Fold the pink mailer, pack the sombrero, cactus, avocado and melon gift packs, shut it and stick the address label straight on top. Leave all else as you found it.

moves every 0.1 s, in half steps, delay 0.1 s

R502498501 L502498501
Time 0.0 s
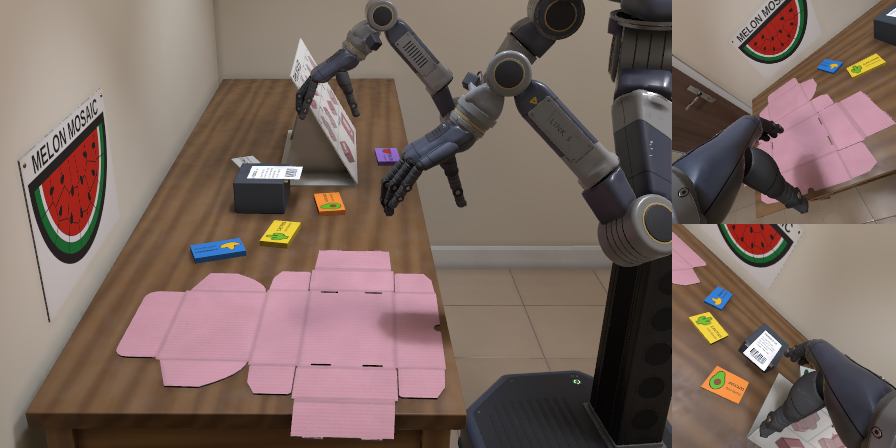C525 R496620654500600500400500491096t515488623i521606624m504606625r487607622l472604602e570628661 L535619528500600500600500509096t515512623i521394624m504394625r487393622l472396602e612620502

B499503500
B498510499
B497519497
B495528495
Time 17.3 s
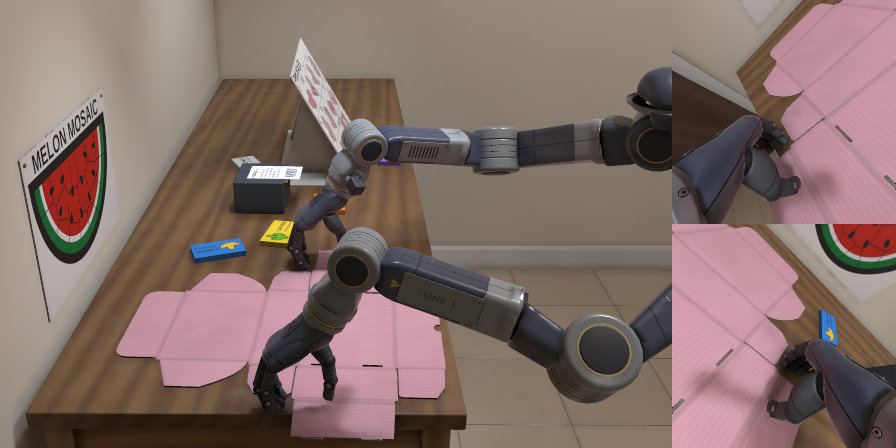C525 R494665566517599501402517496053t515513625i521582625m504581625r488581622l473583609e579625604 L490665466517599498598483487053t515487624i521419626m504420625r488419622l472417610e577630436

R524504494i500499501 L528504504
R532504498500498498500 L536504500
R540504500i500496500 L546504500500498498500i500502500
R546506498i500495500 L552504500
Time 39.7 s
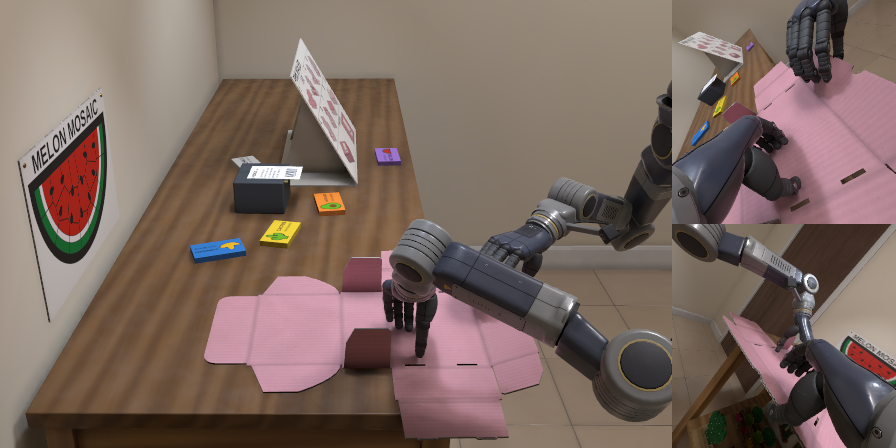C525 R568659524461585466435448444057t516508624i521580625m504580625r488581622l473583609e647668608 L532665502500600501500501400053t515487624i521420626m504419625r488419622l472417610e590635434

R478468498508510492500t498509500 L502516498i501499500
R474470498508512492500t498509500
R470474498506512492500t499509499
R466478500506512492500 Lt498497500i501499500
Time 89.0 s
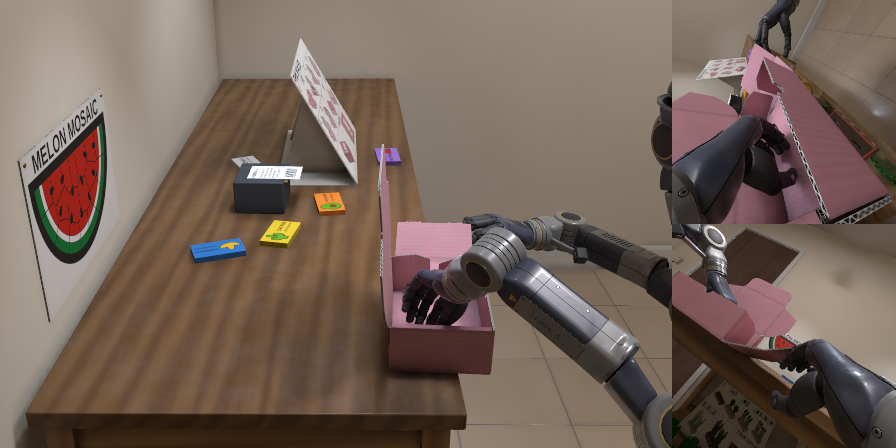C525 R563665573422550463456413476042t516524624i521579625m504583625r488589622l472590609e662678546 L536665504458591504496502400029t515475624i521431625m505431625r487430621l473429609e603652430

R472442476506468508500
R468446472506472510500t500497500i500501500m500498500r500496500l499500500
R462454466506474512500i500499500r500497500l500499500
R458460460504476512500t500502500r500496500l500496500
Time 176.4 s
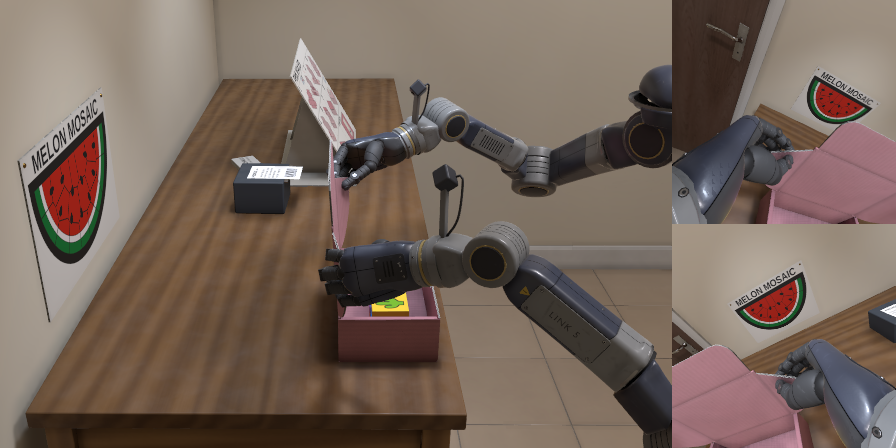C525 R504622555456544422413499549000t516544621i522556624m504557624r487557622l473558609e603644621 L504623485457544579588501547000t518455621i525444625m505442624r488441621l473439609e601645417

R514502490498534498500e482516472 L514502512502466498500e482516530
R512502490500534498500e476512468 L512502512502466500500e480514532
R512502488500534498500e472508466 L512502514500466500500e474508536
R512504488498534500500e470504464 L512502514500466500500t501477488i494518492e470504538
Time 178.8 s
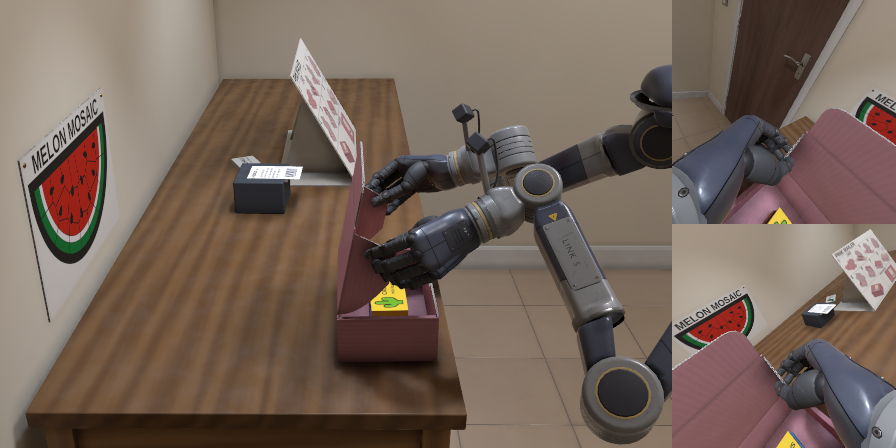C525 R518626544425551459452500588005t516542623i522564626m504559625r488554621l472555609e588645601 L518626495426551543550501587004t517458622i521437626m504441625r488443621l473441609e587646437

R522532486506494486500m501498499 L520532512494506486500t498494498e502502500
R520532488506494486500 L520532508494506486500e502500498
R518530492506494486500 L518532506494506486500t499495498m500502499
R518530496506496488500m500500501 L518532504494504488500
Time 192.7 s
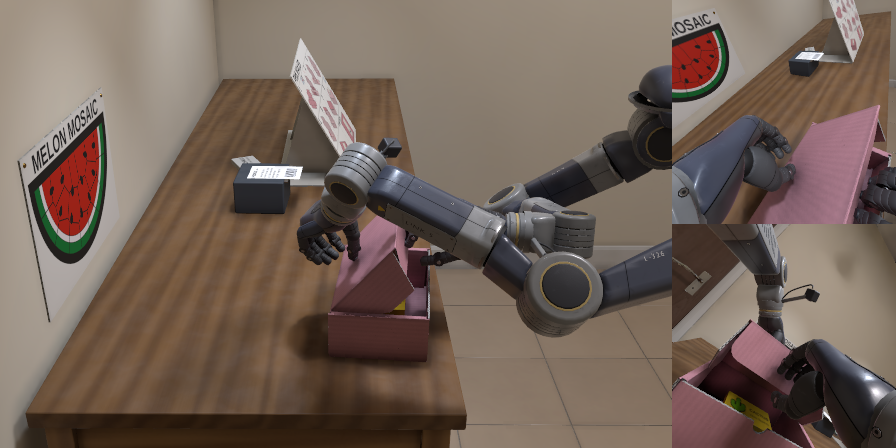C525 R535637520420559512441420505027t515526624i522569626m504567625r487567622l473570610e587652587 L504639523529591528574497433015t514468624i521438625m504438625r487437622l473435609e570620455

R516514500498502480500i499502500 L512510500
R514516500498502480500e498502490 L514512502t500506502
R512514502500500484500 L512512502
R508508502500500490500i500502500 Lt501507502
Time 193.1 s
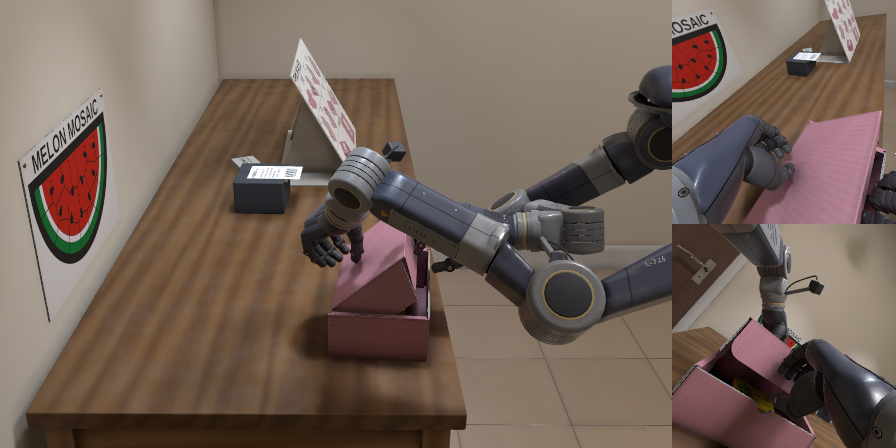C525 R538640519428569512431428507026t515526624i521568625m504567625r487567622l473570610e587653584 L506640523529591529573498432014t514466624i521438625m504438625r487437622l473435609e571622454

hold
R500500500 Lt501507501
Lt501508501
R500500500 L508506500500500502500t502508501
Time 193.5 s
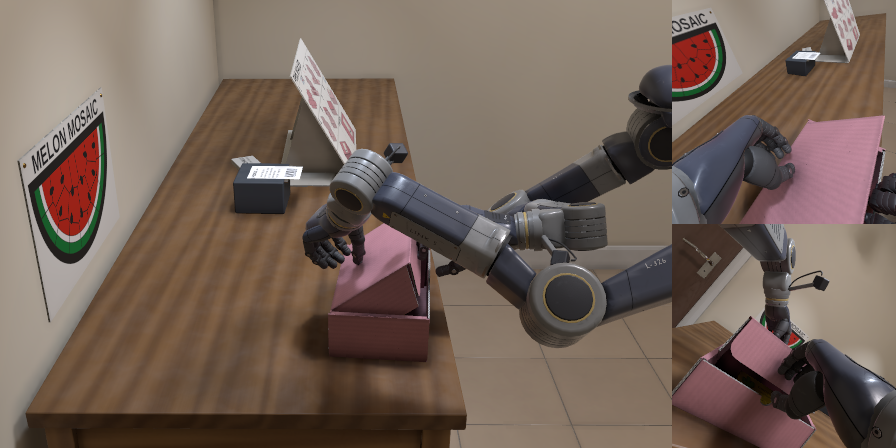C525 R539641519431571512429430507026t515526624i521568625m504567625r487567622l473570610e587653584 L506640523529591529573498432015t514467624i521438625m504438625r487437622l473435609e571622454

R504508500500502498500 L512510500502502504500
R508514498 L514512500502504506500
R508516498i500504501 L514512500502502510500t501509502
R508518498 L514514502500500514500t501510502
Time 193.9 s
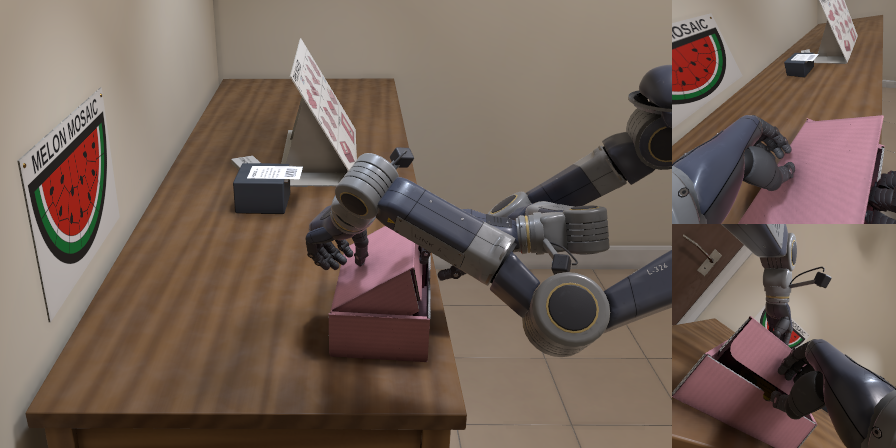C525 R540644519431572513429430507026t515526624i521568625m504567625r487567622l473570610e588654583 L507641523525592530573503431014t515466623i521438625m504438625r487437622l473435609e573626451

R508518500 L514516502500500516500t501511503
R506516500m501502500 L514514502500500514500
R502508500 L510512502500500508500
Lt501512502
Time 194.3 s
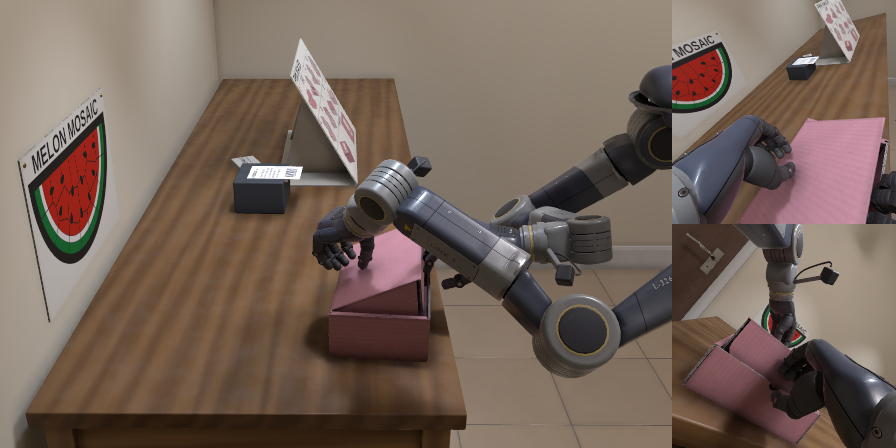C525 R542647519431572513429430507026t515526624i521569625m504565625r487567622l473570610e590656584 L508642522515594530572510432013t515466624i521438625m504438625r487437622l473435609e575630447

Rm500504501 Lt501513502
hold
R504498502m500505501 Lt501514502
R514494512i501503501e514514506
R522488524e530526510
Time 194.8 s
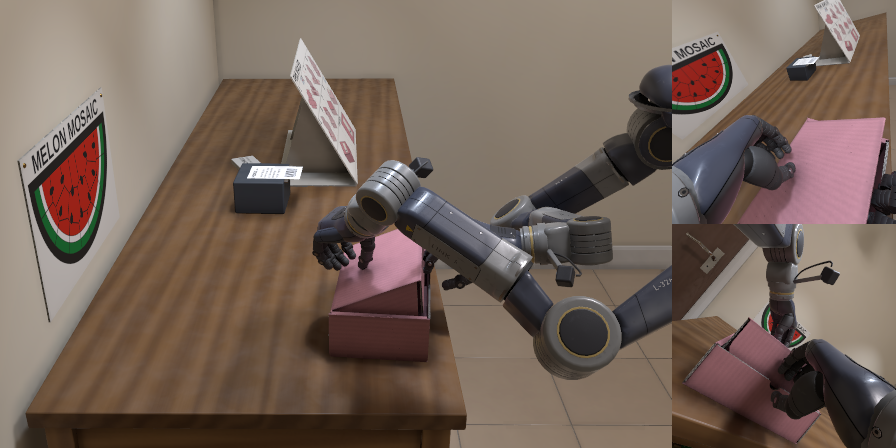C525 R543647519431572513429430507027t515526624i521569625m504567625r487567622l473570610e591657584 L508642522515594530572510432014t516467624i521438625m504438625r487437622l473435609e575631447

R520482538498500498500e538530516 Lt499513502
R510478550498500494500i500501500m500499500e538526526
R496474566498498490500i499498500m500498500 L508510500498500504500t497508501
R484470576496498488500i499496500 L510514498498500508500t497507501
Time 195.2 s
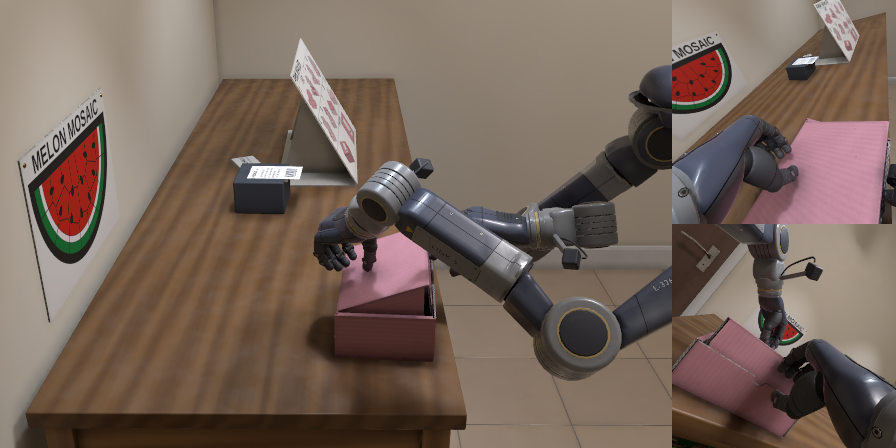C525 R545643529434574512426433508029t515526624i522571626m504569625r487567622l473570610e599662590 L508642523515594530572510432020t517473625i521438625m504438625r487437622l473435609e575631447

R480468582496500486500i500498500 L510516498498500512500t497506501
R476468582496498486500e514488548 L508518500498498514500t497506501
R478470580496498486500e510484548 L508516500500498514500t497505501
R480468580496498486500i500501500e510484544 L508514498500498514500t496504501
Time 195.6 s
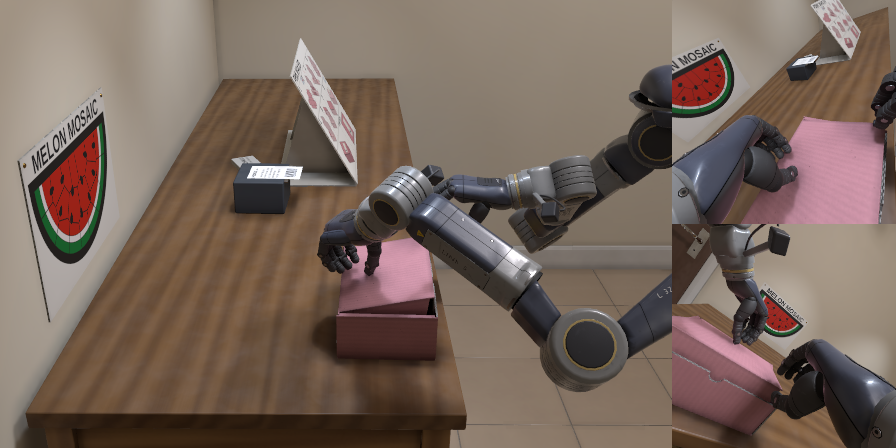C525 R541637546442581508419442508026t515526624i521567626m504568625r487567622l473570610e602660601 L510644523506595529572516432020t516473625i521438625m504438625r487437622l473435609e578635444

R480468578496498486500e508480540 L506514498498498516500t497503501
R482472568496498488500e506480534 L504516498498498516500t496502501
R490484538 L504518498500496516500
L502516498500496514500t496501500
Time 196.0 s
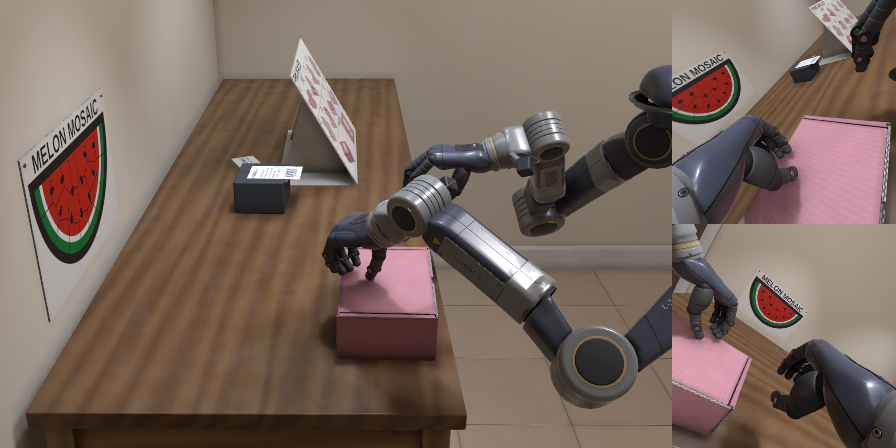C525 R537631562450586505414450509026t515526624i521568626m504568625r487567622l473570610e604657608 L510646523495596529571524433020t516472626i521438625m504438625r487437622l473435609e581640442

Lt496500500
R500502500 L498510498
L500482496t496500499e494484494
R500500500 L504458486498496498500t495499499i500502500m500501500r500501500l500501500e490472488
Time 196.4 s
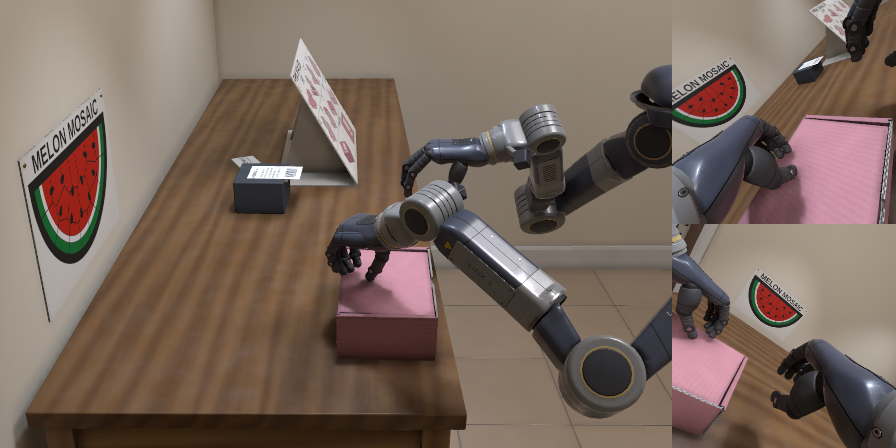C525 R537631562450586505414450509026t515526624i521568626m504568625r487567622l473570610e604657608 L511646522491596528570526434018t515471626i521438625m504438625r487437622l473435609e581639441

L520448456494490494500t500497499e494468474
L534456430488484488500t502496499i500501500m500499500r500502500l500503500
L536466414484478486500t504490498i500503499m500502500l500502500
L536472412484478484500t502497500i500501500m500501500r500503500l500503500
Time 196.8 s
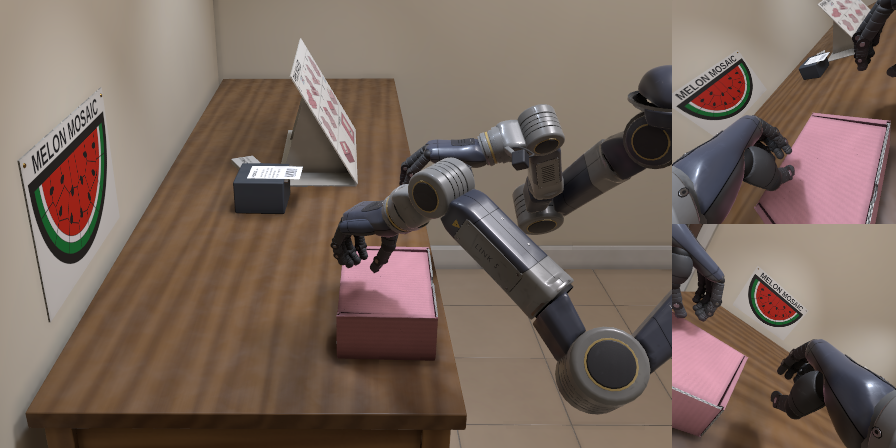C525 R537631562450586505414450509026t515526624i521568626m504568625r487567622l473570610e604657608 L515636511494598521578518440014t513468624i521439625m504438625r487439622l473437609e581633434

L536476410484478482500t502490497i499506498m500503499
L536476410482478482500t500500501i500502500m500504500r500503500l500502500e510464460
L536474410482478482500t501495498i500503499m500502499e512460458
L532478422484480484500t500505502i500497502m500500501
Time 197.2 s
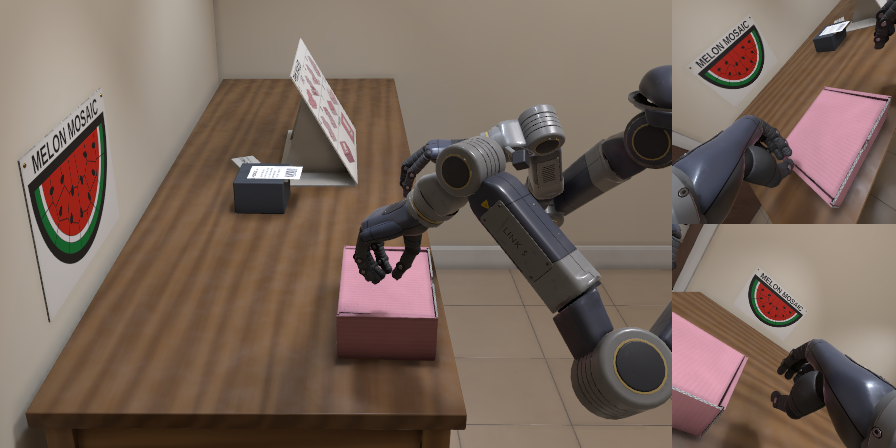C525 R537631562450586505414450509026t515526624i521568626m504568625r487567622l473570610e604657608 L523631490504600509588500453003t515461623i521443624m504442625r487442622l473440609e584626424

L520488458t500497499i500501500m500501500
L508496488t499504502i500499501m500499501
L502498500t500496499i500504499m500502499
Lt500503501i500500501m500501500
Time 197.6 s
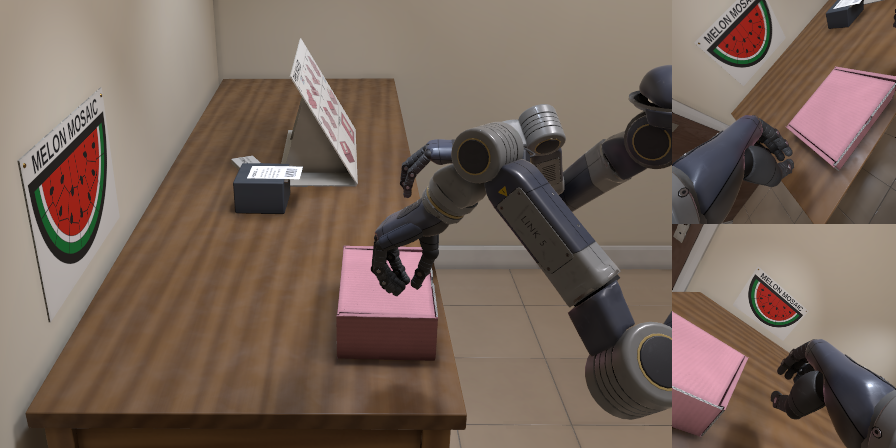C525 R537631562450586505414450509026t515526624i521568626m504568625r487567622l473570610e604657608 L526629482509600504591493459004t515462624i521443625m504442625r487443622l473440609e585624422

Rt500500501
Rt499494502i499507502m500494497r500498499
Rt499482502i497521502m500482483r501485490l501493498 Li500500499
Rt500471500i495531499m501476464r502472470l505477485 Li500500499
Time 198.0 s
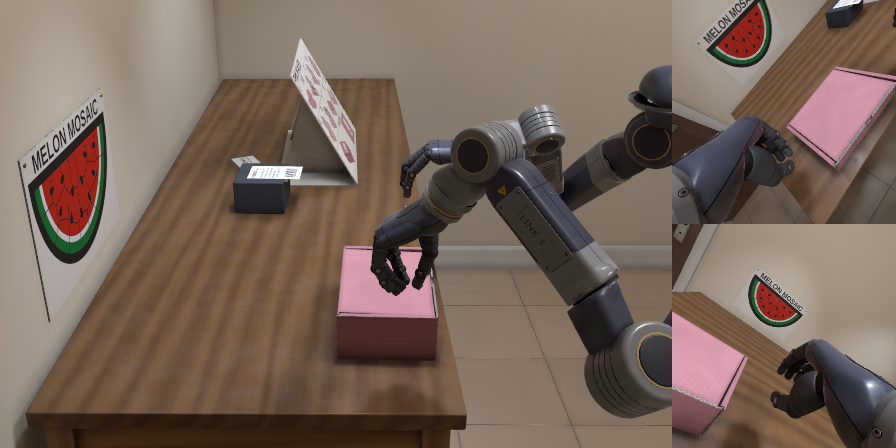C525 R537631562450586505414450509030t515523625i521572627m504564623r487566621l473570610e604657608 L526629482509600504591493459005t515463624i521443626m504443625r487443622l473440609e585624422

Rt501469497i495529496m502484460r503475457l506470467
Rt501478497i497518496m501494468r501490461l504478455
Rm501500485r500500475l501492467
Rm500500493r500501492l500499486
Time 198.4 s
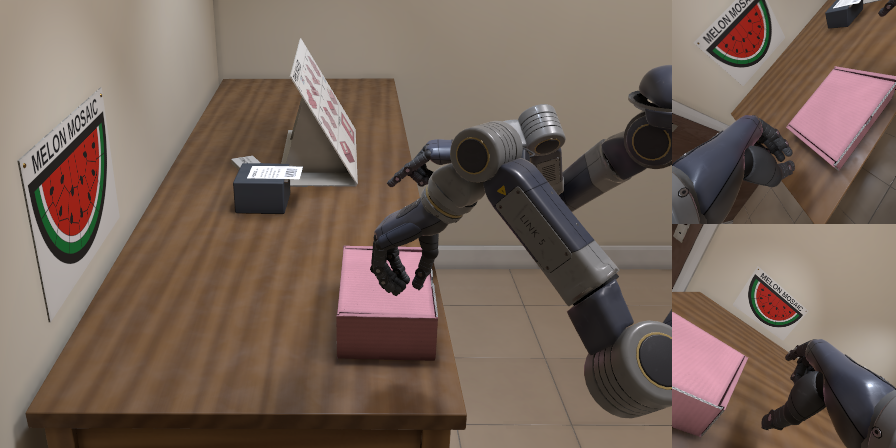C525 R537631562450586505414450509069t515490623i516605624m506543578r490539574l479538569e604657608 L526629482509600504591493459006t515463624i521443625m504443625r487443622l473440609e585624422

Rr500500498l501500498
Rr500500498l501500498
R494498514t500505501i500489501r500501497l500501497
R472498552t500511501i500483501
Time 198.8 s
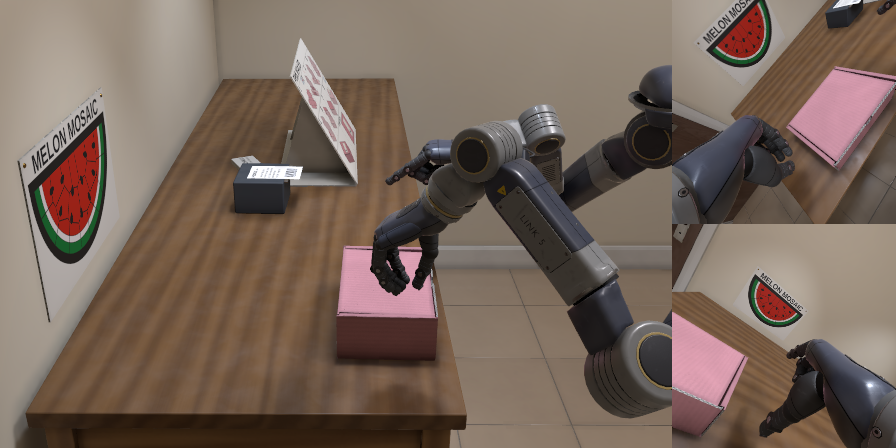C525 R537631562450586505414450509071t515488623i516605624m506543574r490540568l479538561e604657608 L526629482509600504591493459006t515463624i521443625m504443625r487443622l473440609e585624422

R450498588500500502500t500513501i500485501
R442498602500498504500t500513500i500486500e546502534
R442498604t499512500i499486500
R442496604500498504500t499513500i499487500
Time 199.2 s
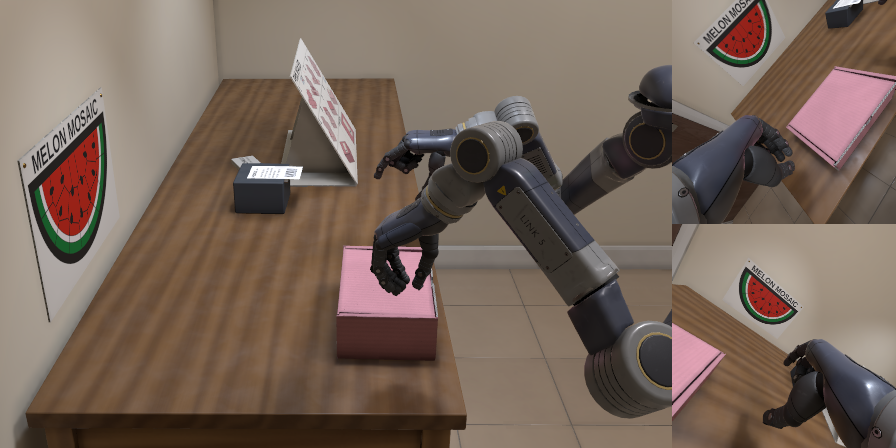C525 R526631581449586505414449508045t515503624i516584625m506543574r490541566l478539560e613657615 L526629482509600504591493459006t515463624i521443625m504443625r487443622l473440609e585624422

R442496602500498504500t500512500i500489500
R442496602500498504500t500511500i500495500
R442498600500498504500t500509500i500496500e502474528
R442498602500498504500t500503499i500494499r500500499
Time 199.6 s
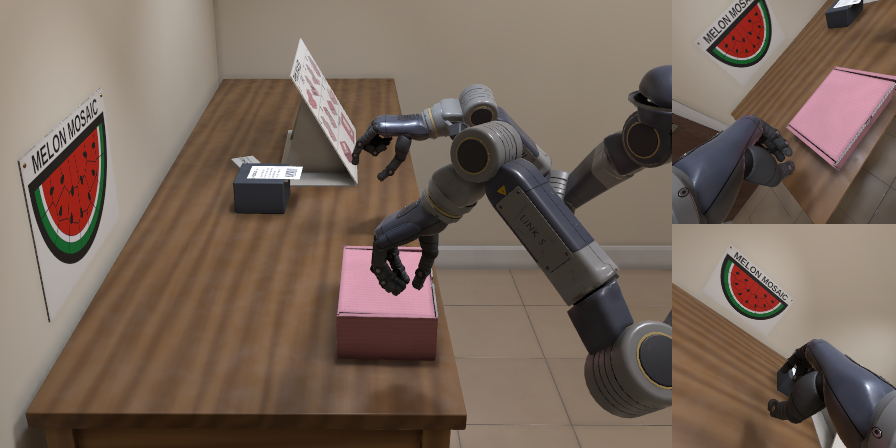C525 R512630604448585504415448507025t515518624i515573625m506543574r490541566l478539560e615654621 L526629482509600504591493459006t515463624i521443625m504443625r487443622l473440609e585624422

R442496602t500499500i500499500
R442496602502498504500t500502500i500497500
R442496600502498506500t501515497i501488497m500500498r500500498l501500498
R442496600t501503500i500501500m500501500r500500501l501500500
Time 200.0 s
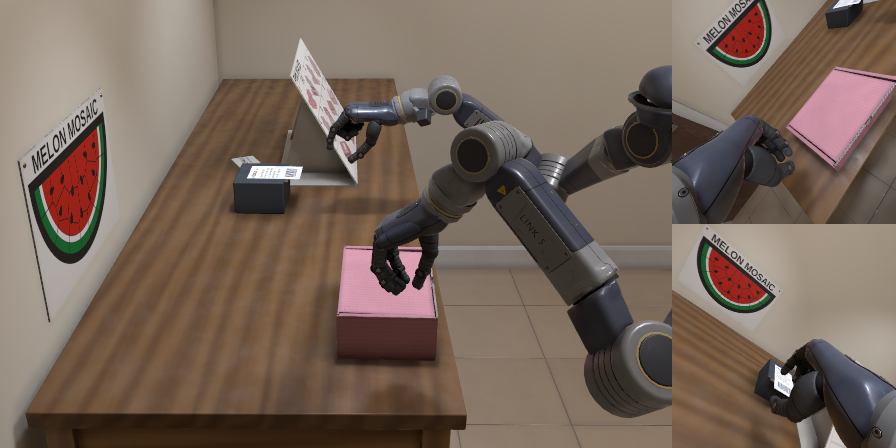C525 R499630627446584503416446505021t515521624i515569625m506543574r490540566l478539559e611646625 L526629482509600504591493459006t515463624i521443625m504443625r487443622l473440609e585624422

R448496586500500504500t500499501m500500501r500500501e470452512
R472496546l500500501
R494496512
hold
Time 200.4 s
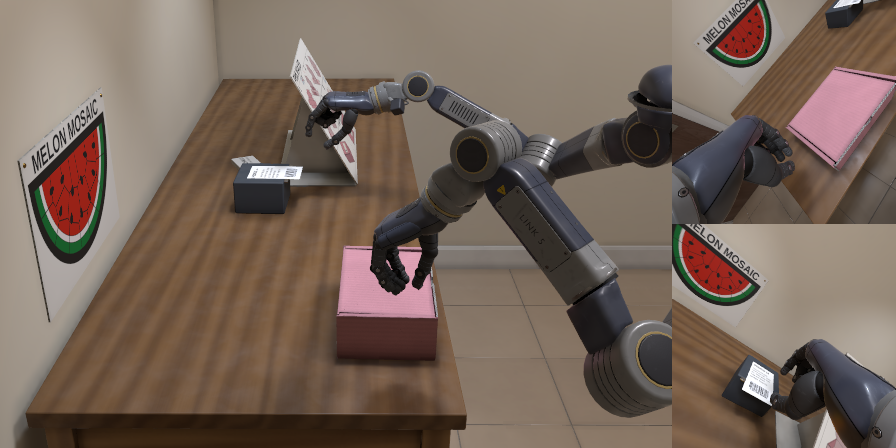C525 R490630642445583503417444505019t515523625i515571625m506543574r490540566l479539559e607639627 L526629483509600504591493459006t515463624i521443625m504443625r487443622l473440609e585624422

hold
hold
hold
R500498496
R500498494
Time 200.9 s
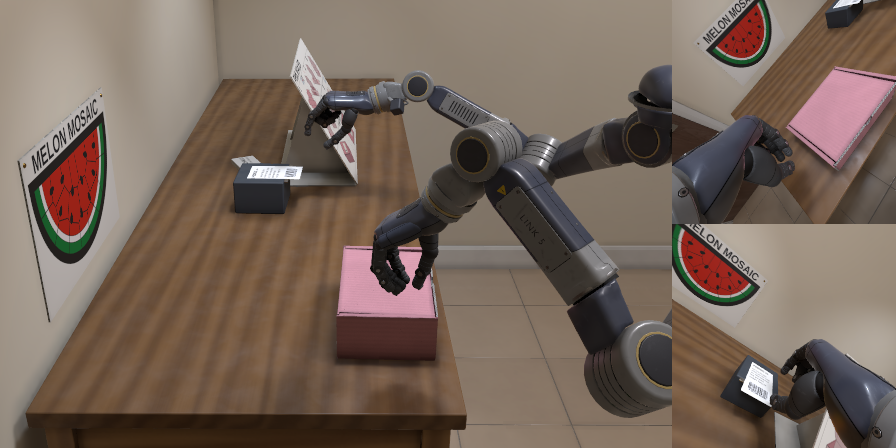C525 R490630641444583503417444505020t515522625i515571625m506543575r490540566l479539559e607639627 L526629483509600504591493459006t515463624i521443625m504443625r487443622l473440609e585624422

R502498496
hold
hold
R494532500502500512500
